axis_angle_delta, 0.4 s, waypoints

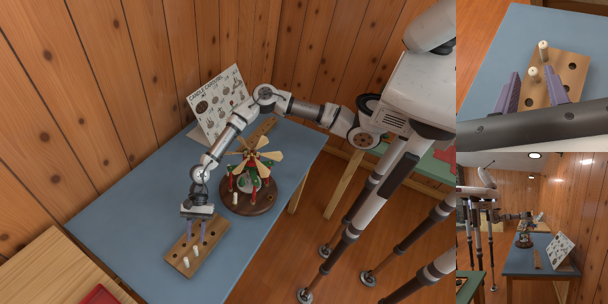R 565 547 116, -36 62 -70, 86 50 0, 34. Base. Camera 228 832 990, 40 -57 -72, -81 -58 0

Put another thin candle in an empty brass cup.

position: -1.5 2.6 -5.3
